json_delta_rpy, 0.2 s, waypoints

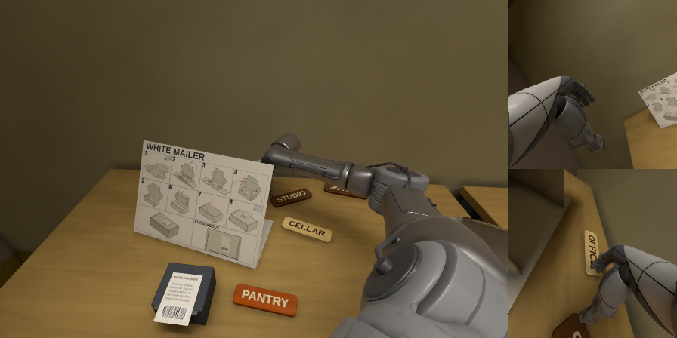R 645 -560 31, -7 -4 -100, 98 20 -8, 89, tips 10 -1 133, 26 104 135, 7 105 135, -11 44 72. L 522 330 467, 52 -45 -73, -56 47 -69, 75, tips 11 -6 134, 25 -96 135, 7 -96 135, -11 -97 131. Base. Head -42 36. Camera 119 -58 654, 60 -54 -59, -67 -74 0

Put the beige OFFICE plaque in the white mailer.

{"right": {"position": {"x": -11.4, "y": -23.4, "z": -1.9}, "rotation": {"roll": 0.4, "pitch": 0.4, "yaw": 2.8}, "thumb": {"thumb_x": -0.3, "thumb_y": -0.2, "thumb_z": -0.1}, "index": {"index_x": 0.0, "index_y": -0.8, "index_z": 0.8}, "middle": {"middle_x": -0.4, "middle_y": -0.5, "middle_z": 0.4}, "ring": {"ring_x": 0.0, "ring_y": 0.0, "ring_z": 0.1}}, "left": {"position": {"x": -0.2, "y": -0.6, "z": 0.4}, "rotation": {"roll": 0.1, "pitch": 0.0, "yaw": 0.0}, "thumb": {"thumb_x": -0.4, "thumb_y": 0.0, "thumb_z": 0.0}, "index": {"index_x": 0.0, "index_y": -0.4, "index_z": 0.0}, "middle": {"middle_x": 0.0, "middle_y": -0.3, "middle_z": 0.0}, "ring": {"ring_x": 0.0, "ring_y": -0.2, "ring_z": 0.0}}, "base": {"forward": 0.0, "left": 0.1, "turn_left": 0.0}}
